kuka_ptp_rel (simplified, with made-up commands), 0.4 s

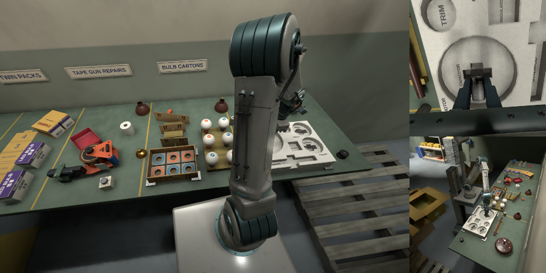R joints -2 25 -49 120 27 46 31, 381 -260 104, 1 0 -100, -100 10 -1, 21. Torso joints 514. Base. Camera -3 134 668, 60 -13 -79, -22 -98 0

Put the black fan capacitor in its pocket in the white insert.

PTP_REL {A1 2.59, A2 3.03, A3 3.52, A4 1.66, A5 3.97, A6 -4.13, A7 -2.89}
GRIP(18.5)
